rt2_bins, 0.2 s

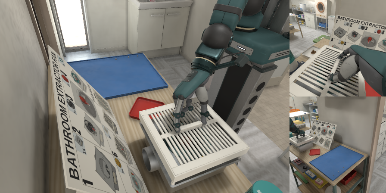R 560 316 140, 4 51 -86, 100 -9 -1, 41, tips 16 12 124, 15 91 126, 6 45 63. Base. Camera 837 544 496, -38 -67 -64, -89 45 5

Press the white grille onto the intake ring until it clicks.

0 128 128 120 128 128 128 187 128 128 128 128 128 128 128 128 128 128 128 128
